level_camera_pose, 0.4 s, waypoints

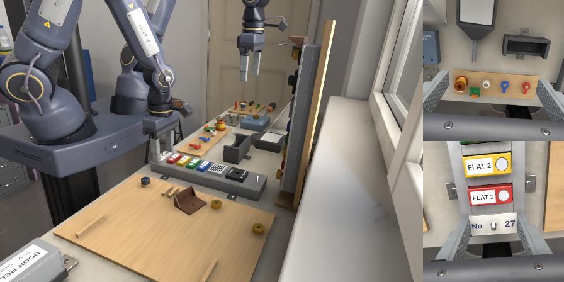R -132 352 709, 0 100 0, -43 0 -90, 57. L 126 146 876, 0 100 0, -43 0 -90, 110. Base. Camera 1149, 1 40 92, 100 -3 0
R467588427500600500457500410057 L532536469500600500457500410110 B500500500

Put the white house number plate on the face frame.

R467588427500600501458501409072 L531536469500600500457500410110
